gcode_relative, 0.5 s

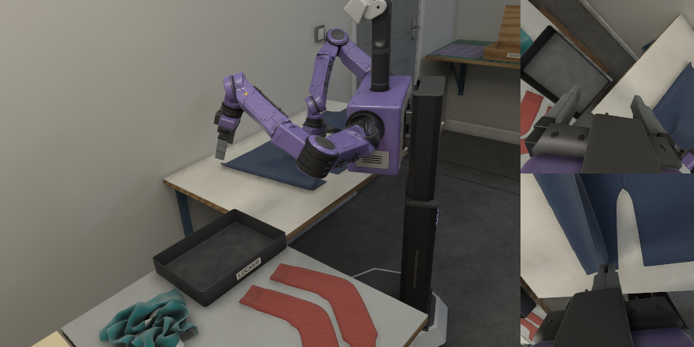R 312 -39 107, 6 13 -99, -41 -90 -14, 4. L 470 380 323, 34 -1 -94, 17 -98 7, 94. Base. Camera -179 1529 900, 37 -80 -46, -92 -37 -10

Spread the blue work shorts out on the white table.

T1 G91 G1 X1.2 Y22.3 Z-0.8 A0.2 B-0.1 C4.1 S1.6
T2 G91 G1 X2.2 Y-3.5 Z-0.7 A-0.4 B-0.3 C-0.5 S94.0
M100 (base) 0.0 0.0 -4.4
